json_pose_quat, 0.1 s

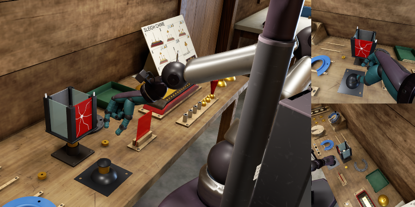R 377 141 158, -6 50 -87, 99 17 2, 19, tips 15 22 125, 16 69 126, 6 44 74, -10 40 66, -22 39 59. Camera -295 596 665, 65 -60 -46, -64 -76 8
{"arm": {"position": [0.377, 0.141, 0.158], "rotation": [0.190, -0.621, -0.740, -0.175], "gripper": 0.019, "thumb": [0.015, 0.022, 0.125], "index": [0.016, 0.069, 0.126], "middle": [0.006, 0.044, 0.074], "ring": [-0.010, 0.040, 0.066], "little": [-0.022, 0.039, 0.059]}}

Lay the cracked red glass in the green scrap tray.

{"arm": {"position": [0.404, 0.156, 0.221], "rotation": [0.122, -0.627, -0.759, -0.125], "gripper": 0.010, "thumb": [0.015, 0.028, 0.125], "index": [0.015, 0.063, 0.125], "little": [-0.021, 0.039, 0.059]}}
